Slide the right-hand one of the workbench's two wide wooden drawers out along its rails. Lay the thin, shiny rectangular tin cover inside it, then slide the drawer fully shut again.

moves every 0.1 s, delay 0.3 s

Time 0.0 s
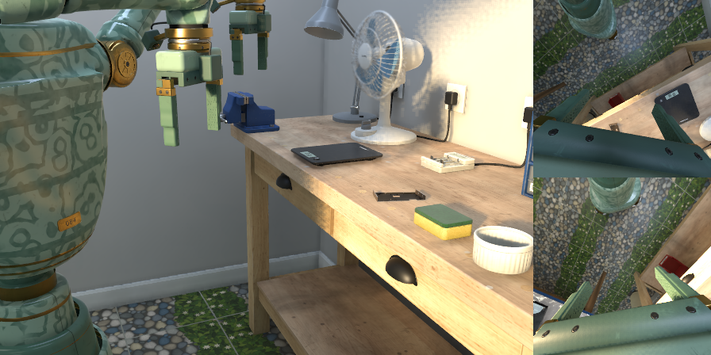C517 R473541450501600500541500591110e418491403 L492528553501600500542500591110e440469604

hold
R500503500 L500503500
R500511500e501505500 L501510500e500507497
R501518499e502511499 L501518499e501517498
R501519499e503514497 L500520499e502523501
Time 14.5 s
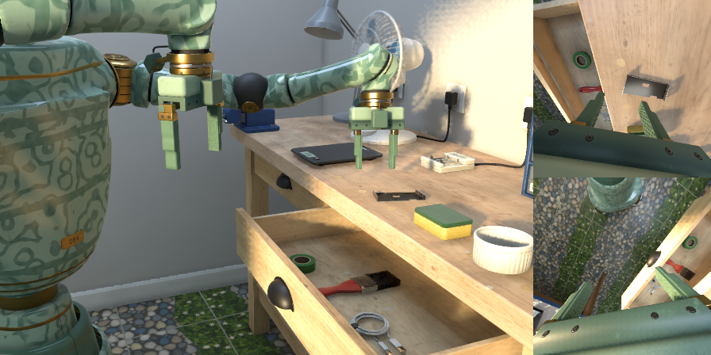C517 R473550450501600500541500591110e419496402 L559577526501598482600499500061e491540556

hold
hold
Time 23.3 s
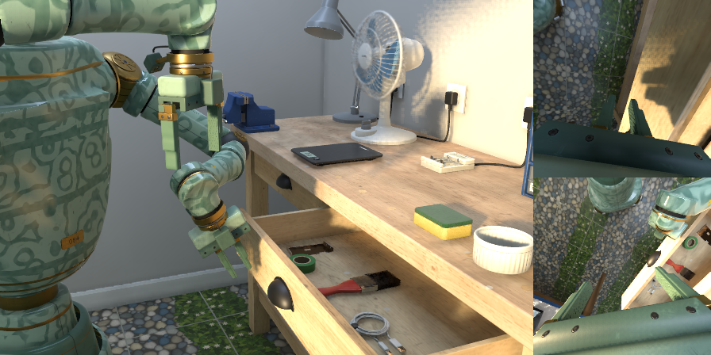C517 R473550450501600500541500591110e419496402 L488626499539590516585457532024e478576562

hold
L509499503501500496500
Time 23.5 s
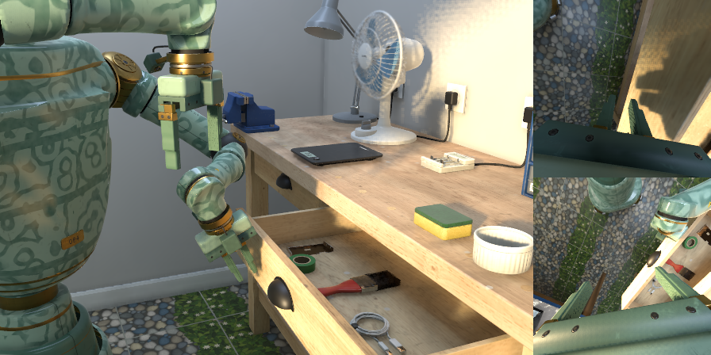C517 R473550450501600500541500591110e419496402 L490628500539591516585458532024e477577563

L519499507503500491500
L528500511504500487500
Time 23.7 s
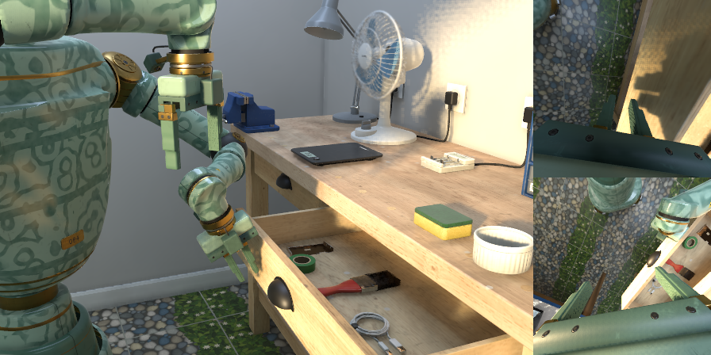C517 R473550450501600500541500591110e419496402 L491628500539591516585458532024e477577564

L538500514505500484500
L542499516506499483500
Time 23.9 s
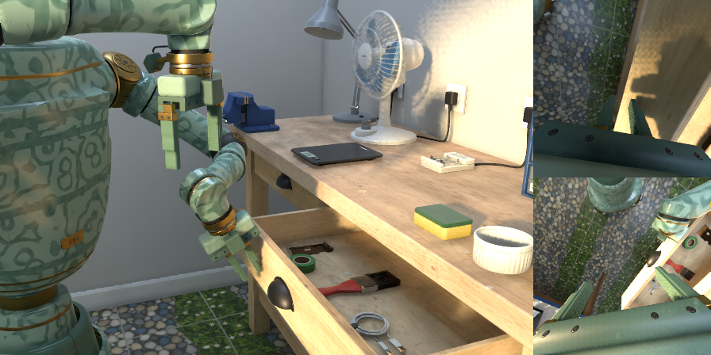C517 R473550450501600500541500591110e419496402 L493628501543589517583454531023e477577564

L542499516507499482500
L541498516507500482500
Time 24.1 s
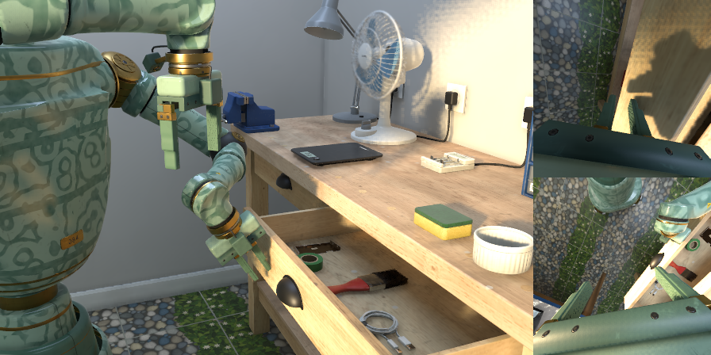C517 R473550450501600500541500591110e419496402 L500628504552583519578444529024e476577565

L541498516506500483500
L542499516506500483500
